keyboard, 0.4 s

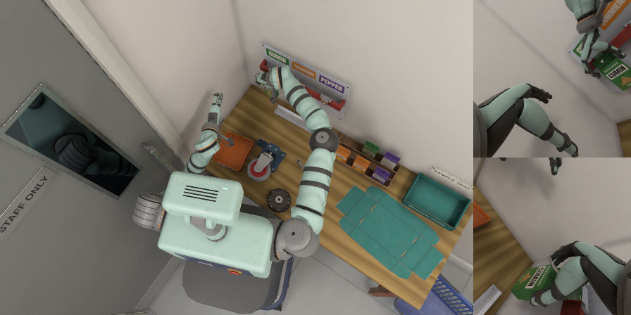R -72 1318 781, 14 97 17, -81 2 58, 65, tips 12 -1 105, 18 76 105, 3 76 105. L -253 1283 678, 6 76 64, -7 65 -76, 81, tips 13 10 103, 18 -89 104, 3 -90 105. Base. Camera 2406, -14 93 34, 99 15 0

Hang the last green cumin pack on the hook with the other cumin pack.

R> a34 r5 s60 z2 thumb 0 3 0
